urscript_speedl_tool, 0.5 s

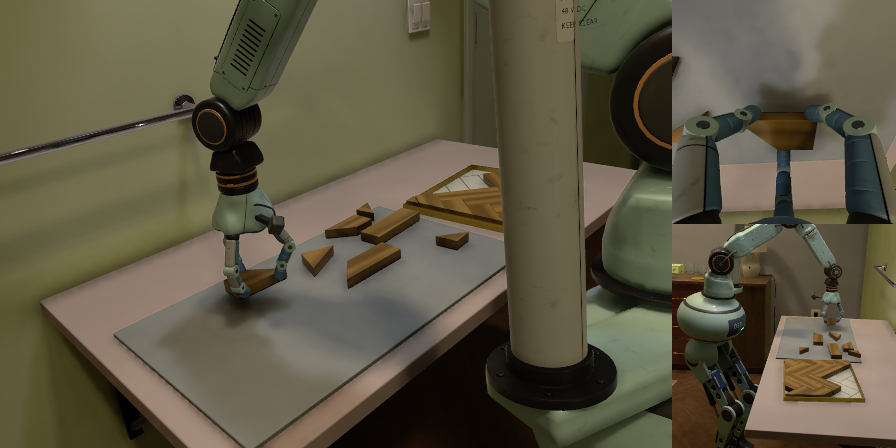R -168 418 774, 0 100 0, -98 0 -18, 59, tips 0 -38 146, 31 16 146, -33 19 147. Base. Camera 478, -4 40 92, 100 9 0

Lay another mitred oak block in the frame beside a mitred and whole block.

speedl(in_tool([0.000, 0.000, -0.039, 0.00, 0.00, 0.00]), a=5)
rq_move(176)
set_thumb([0.000, 0.000, 0.000])
set_index([0.000, 0.000, 0.000])
set_middle([0.000, 0.000, 0.000])
set_base([0.000, 0.000, 0.000])
